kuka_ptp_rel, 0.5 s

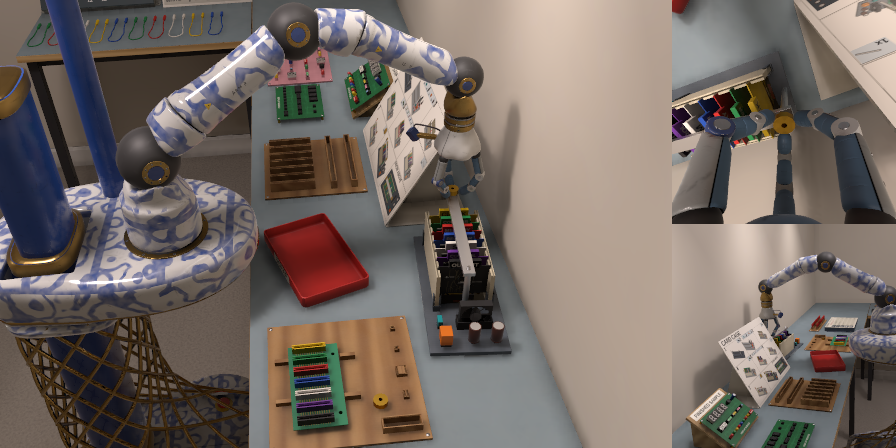R joints -20 52 -21 67 18 64 -38, 639 89 145, 0 0 -100, 80 60 -1, 26, tips 0 -21 146, 18 12 145, -17 11 145. Torso joints 575. Base. Camera 320 -1063 1003, 5 78 -63, 100 -9 -3

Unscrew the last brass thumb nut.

PTP_REL {A1 -3.37, A2 1.34, A3 -7.02, A4 -0.06, A5 6.57, A6 1.40, A7 37.43}
GRIP(20.5)
SET_thumb({thumb_x 0.0, thumb_y 2.4, thumb_z 0.7})
SET_index({index_x -1.5, index_y -2.3, index_z 1.7})
SET_middle({middle_x 3.0, middle_y -1.9, middle_z 1.0})
